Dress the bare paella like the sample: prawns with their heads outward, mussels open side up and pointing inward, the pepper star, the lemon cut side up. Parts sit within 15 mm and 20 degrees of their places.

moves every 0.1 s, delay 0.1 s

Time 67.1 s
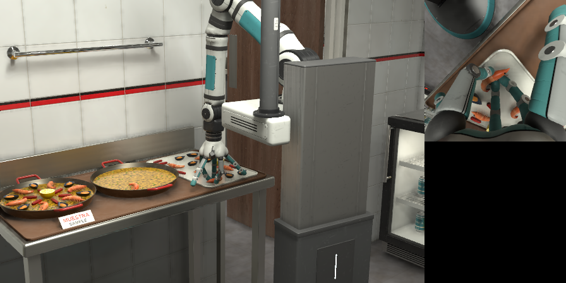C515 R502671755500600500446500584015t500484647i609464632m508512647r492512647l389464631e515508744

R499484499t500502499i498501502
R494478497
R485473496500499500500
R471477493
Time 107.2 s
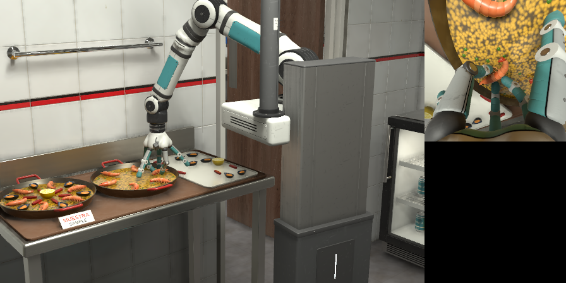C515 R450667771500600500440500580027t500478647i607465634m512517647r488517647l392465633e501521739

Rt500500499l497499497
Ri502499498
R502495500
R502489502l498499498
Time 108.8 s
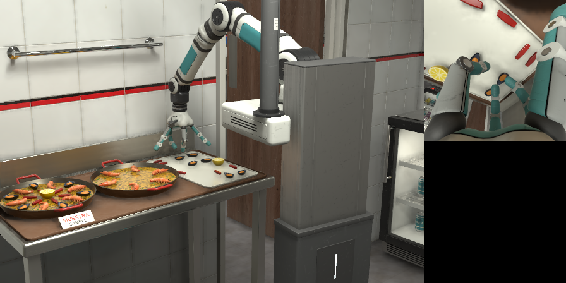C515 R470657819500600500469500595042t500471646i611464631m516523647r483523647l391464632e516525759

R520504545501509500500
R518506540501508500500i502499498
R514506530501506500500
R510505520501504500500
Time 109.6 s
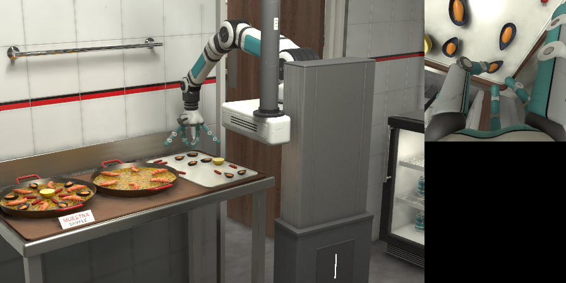C515 R480661843500600500484500599042t500471646i613463629m516523647r483524647l391464632e523541770

hold
R501508500500501500500
R501518500500502500500
R501522499
R501518500t500501500m499498500r501498500
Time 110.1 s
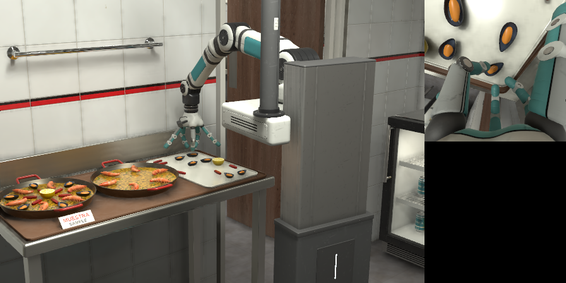C515 R479667843501600500486501599042t500471646i613463629m516523647r483523647l391464632e522546771

R502512500501500501500t500504500m497496500r503496500
R502508499m497496500r503496500
Rt500504500m497496500r503496500
Rt500504501m497495500r503496500
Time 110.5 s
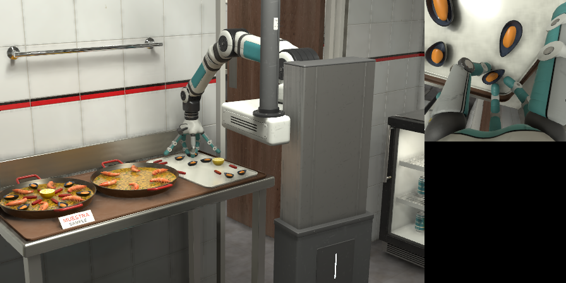C515 R480672843500600500486500599035t500474646i613463629m515520647r485521647l391464632e522549771

Rt500504500m497496500r503496500
Rt500505500m497495500r503496500
Rt500501500m497495500r500499500
Rm497495500
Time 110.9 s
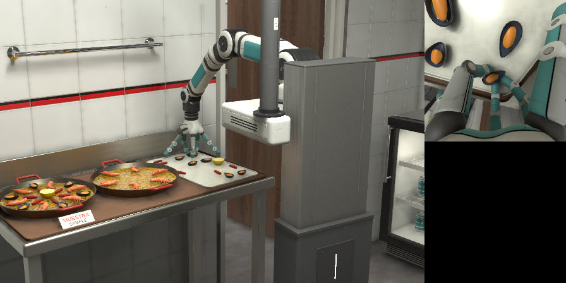C515 R479672843500600501486499599026t500478647i613463629m511516647r487517647l391464632e522549771

Rt500502499m499499499r501498499
R502499499t500504498i498501502m499499498r503496498l498499498
R502497499i497501503l499500499
R501494499i497501503
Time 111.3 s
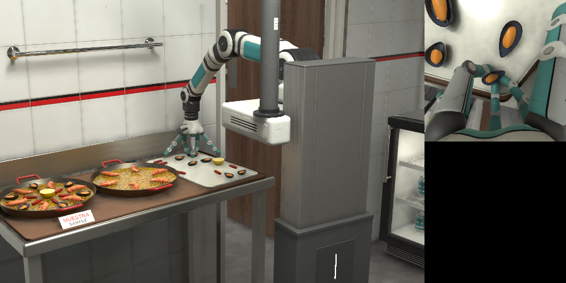C515 R479672843500600500486500599025t500478647i613463629m510514647r488517647l391464632e522549771

R501489499r501497499l500500499
R501484497
R500477491
R497472482i499500501l497499498
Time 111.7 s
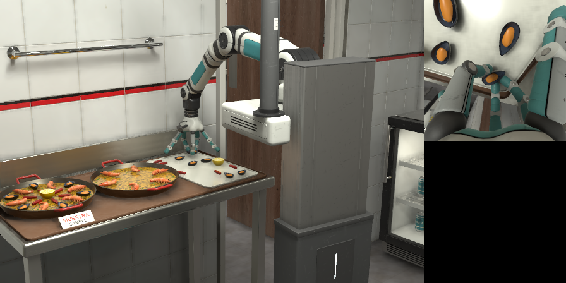C515 R479668842500600500486500599024t500478647i610464632m510514646r488517647l394465635e522545771

R493476468500500499500
R490484456
R489491451
R490495449
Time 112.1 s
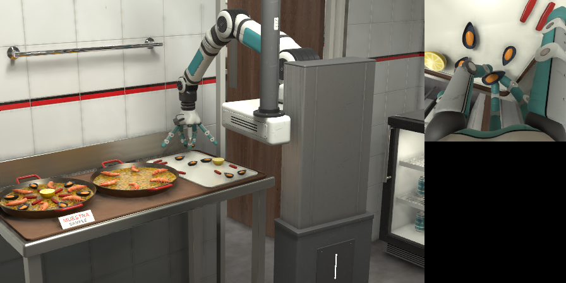C515 R476658829501600501486499599024t500478647i609464633m510514646r488517647l392465634e520530764

R490498449499501499500m500498500l501500500
R489498449
R489499449l502501501
R489499449r501496498l502501502
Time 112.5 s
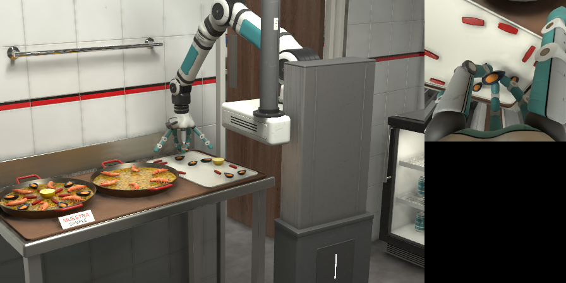C515 R471657807502600501487500599024t500478647i609464633m510514647r488517647l393465634e516519755

R489499449500500499500
R489500449
R489501450
R490502450
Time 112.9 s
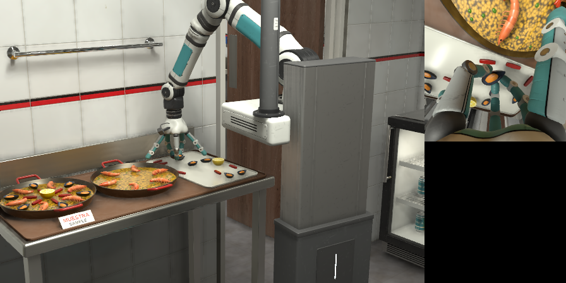C515 R465657784503600501487499599024t500478647i609464633m510514647r488517647l394466635e511513744

R490502453
R492503457
R494504467499500499500
R496503477
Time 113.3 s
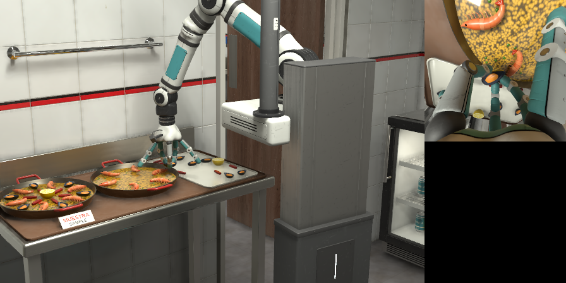C515 R460659764503600501487499599024t500478647i609464633m510514647r488517647l395466636e506510734

R499501489
R501499497
R501499500
hold
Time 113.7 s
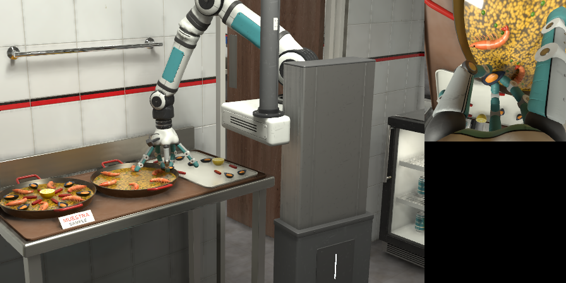C515 R459660757504600500487500599024t500478647i609464633m510514647r488517647l395466636e504510731

hold
hold
R501507500500499503500
R500515500500497504500
R501515500
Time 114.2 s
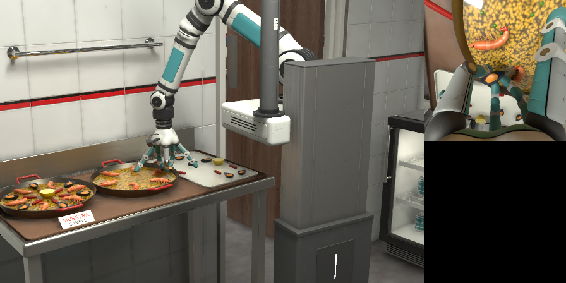C515 R459663758502600500486500599024t500478647i609464633m510514647r488517647l395466636e503513733

R501510500
R501506500500500501500
Rt500503499m500498499r501498499
R501500499t500501500m500499500r500499500
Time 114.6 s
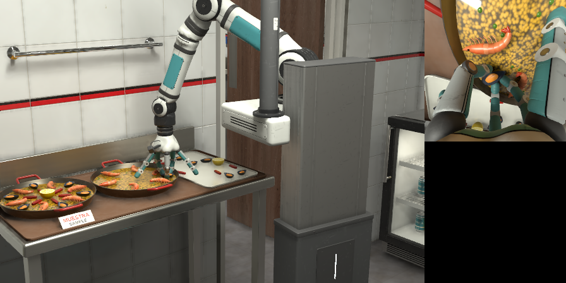C515 R458667758500600500484500599024t500478647i609464633m510514647r488517647l395466636e502515733

Rt500499500m500501500r499500500
Rr499501500
Rt500499500m501501500
R502499500t500499500m501501500r499501500
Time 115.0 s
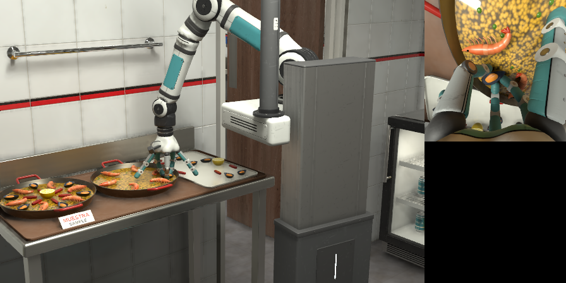C515 R458667758500600500484500599026t500477647i609464633m510515647r487517647l395466636e501515733

Rt500496500m503503500r498503500
Rt500493500i501500499m505506500r497505500l498499498
Rt500495500i502499498m505506500r498504500l495498496
Ri503499497l494498495
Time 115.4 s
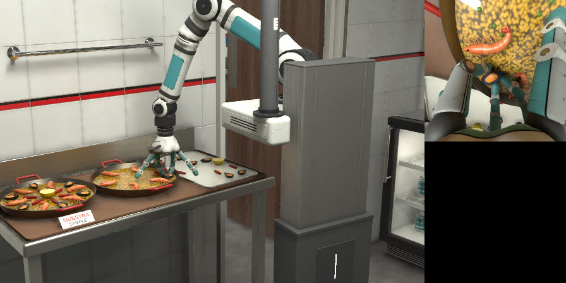C515 R458667758500600500484500599033t500473647i609464633m512517647r485520647l394466635e502515733

R501498500l495499496
R501495500i504499496l498499498
R502490501t500501500
R506483506t500502500l499499499
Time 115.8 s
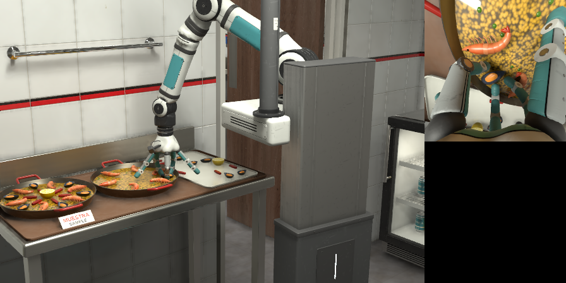C515 R458666758500600500484500599040t500471647i609464632m516521647r484522647l389464631e502515733

R510479514500499500500t500500499i503499498m501502500r499501500
R516481528500498500500t500499500l499500499
R522488538500497500500t500499500i503499497l499500499
R525493543500497500500
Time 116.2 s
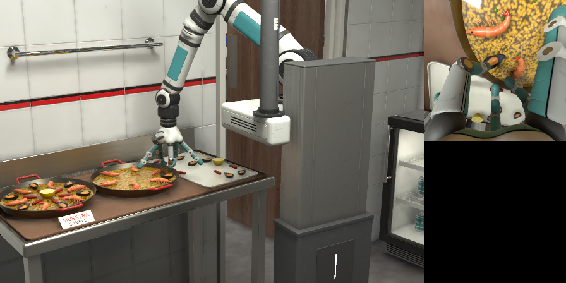C515 R463658767500600500482500598041t500471647i611464631m517523647r484523647l388463630e509509738

R526496544500497500500l498500498
R526498544500497500500
R526499543501496500500
R525499543501496500500l497499497
